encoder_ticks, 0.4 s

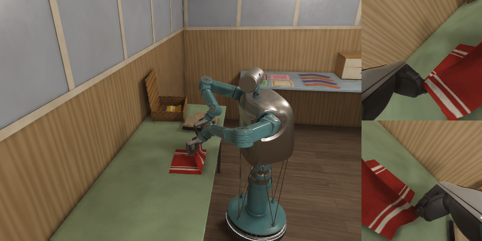R joints 118 22 -112 128 61 -90 126, 445 -87 138, 4 -2 -100, 96 -29 4, 0, tips 16 39 124, 21 50 125, 4 46 125. L joints 116 47 -114 122 54 -56 72, 517 151 137, 5 -1 -100, -96 29 -5, 0, tips 13 -45 124, 22 -48 125, 7 -50 125. Torso joints 253. Base. Camera 671 1556 1040, -6 -90 -43, -100 8 -3
3389,2294,777,3507,2742,1020,3480,0,16,39,124,21,50,125,4,46,125,3366,2585,755,3432,2661,1409,2870,0,13,-45,124,22,-48,125,7,-50,125,253,0,0,2048

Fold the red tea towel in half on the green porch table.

3369,2305,742,3442,2703,1083,3425,0,20,76,104,18,26,111,6,34,117,3335,2542,747,3347,2664,1442,2852,0,20,-81,103,18,-24,111,5,-37,117,254,0,0,2048
